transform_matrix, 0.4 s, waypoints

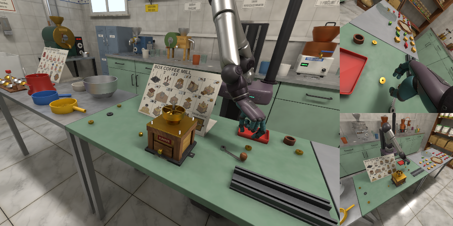R 406 119 91, 0 0 -100, 29 96 0, 31, tips 15 24 124, 23 70 125, 6 70 125, -10 40 65, -21 39 59. Base. Camera 1015 104 419, -78 -44 -45, -51 86 4
matrix: -0.956 0.292 0.001 0.406 0.292 0.956 -0.003 0.119 -0.002 -0.003 -1.000 0.091; gripper: 0.031; thumb: 0.015 0.024 0.124; index: 0.023 0.070 0.125; middle: 0.006 0.070 0.125; ring: -0.010 0.040 0.065; little: -0.021 0.039 0.059
base: 0.000 0.000 0.000

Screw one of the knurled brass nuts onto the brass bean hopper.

matrix: -0.982 0.188 -0.003 0.391 0.188 0.982 -0.002 0.137 0.002 -0.003 -1.000 0.048; gripper: 0.036; thumb: 0.015 0.021 0.125; index: 0.023 0.072 0.126; middle: 0.006 0.072 0.125; ring: -0.010 0.041 0.066
